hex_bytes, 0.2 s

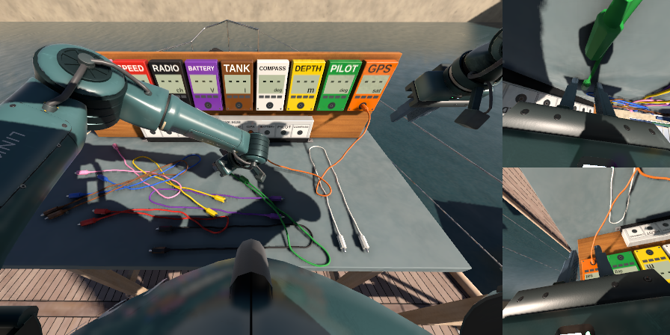R 369 228 394, 0 86 50, -100 0 -1, 31. L -99 425 425, -52 71 47, -66 1 -75, 30. Base. Head 0 46. Camera 440, 0 72 70, 100 0 0

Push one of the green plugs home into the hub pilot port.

800800800800800800B7E8117FC8107FB7E9811FBB800802802800800
